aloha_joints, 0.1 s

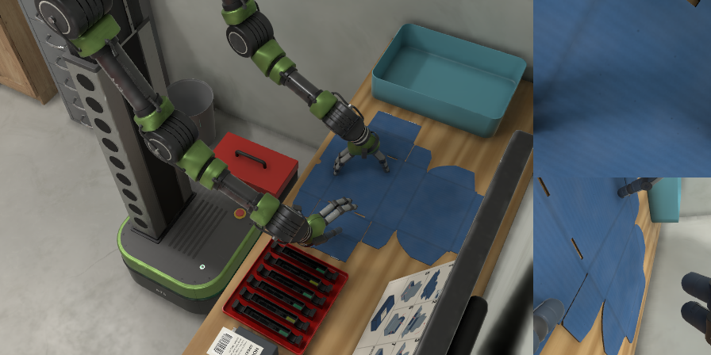R joints 2 24 48 31 -62 -78, 668 -73 89, 42 84 -34, 15 31 94, 85, tips 0 -51 145, 12 50 146, -12 50 146. L joints -12 20 56 -33 -48 -124, 620 150 17, 0 0 -100, 89 46 0, 126, tips 0 76 145, 12 -73 147, -12 -73 147. Torso joints 759. Base. Camera 1010 -932 1522, -33 49 -80, 86 50 -5
[-0.213, 0.344, 0.984, -0.584, -0.843, -2.157, 1.00, 0.000, 0.076, 0.145, 0.012, -0.073, 0.147, -0.012, -0.073, 0.147, 0.036, 0.422, 0.837, 0.539, -1.088, -1.359, 0.67, 0.000, -0.051, 0.145, 0.012, 0.050, 0.146, -0.012, 0.050, 0.146, 0.759, 0.000, 0.000, 0.000]

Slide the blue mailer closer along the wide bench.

[-0.253, 0.195, 1.190, -0.576, -0.915, -2.159, 1.00, 0.000, 0.075, 0.145, 0.012, -0.074, 0.147, -0.012, -0.074, 0.147, 0.035, 0.429, 0.816, 0.542, -1.076, -1.365, 0.67, 0.000, -0.051, 0.145, 0.012, 0.051, 0.146, -0.012, 0.051, 0.146, 0.759, 0.000, 0.000, 0.000]
